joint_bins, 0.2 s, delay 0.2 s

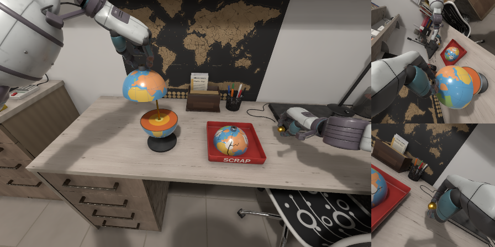R joints 73 94 -59 121 15 -39 85, 681 -536 82, 40 -9 -91, 89 -19 41, 11, tips 21 35 153, 23 78 154, 9 56 78. L joints 110 30 -43 96 89 -87 -50, 784 35 367, 44 -9 -89, 20 98 0, 9, tips 22 -37 153, 24 -78 155, 9 -56 79. Torso joints 317. Base. Camera 253 -16 528, 76 -14 -63, -18 -98 0

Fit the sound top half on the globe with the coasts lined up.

128 128 128 128 128 128 128 0 128 128 128 128 128 128 128 128 128 129 127 125 127 132 130 121 0 128 128 128 128 128 128 128 128 128 128 128 128 128
